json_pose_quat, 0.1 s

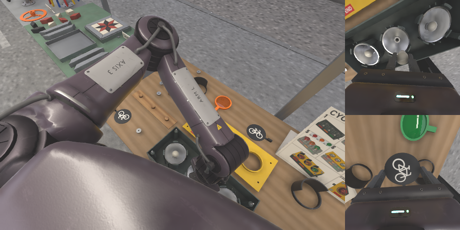R 201 -480 140, 0 0 -100, -99 16 0, 99. L 241 -13 149, 0 0 -100, -71 -71 0, 30. Base. Camera 114 29 745, 47 25 -85, 47 -88 0
{"right": {"position": [0.201, -0.480, 0.140], "rotation": [0.000, 0.649, -0.761, -0.001], "gripper": 0.099}, "left": {"position": [0.241, -0.013, 0.149], "rotation": [0.003, -0.923, 0.384, 0.000], "gripper": 0.030}, "base": [0.000, 0.000, 0.000]}

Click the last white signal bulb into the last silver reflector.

{"right": {"position": [0.201, -0.480, 0.139], "gripper": 0.093}, "left": {"position": [0.241, -0.013, 0.150], "gripper": 0.023}, "base": [0.008, -0.030, 0.119]}
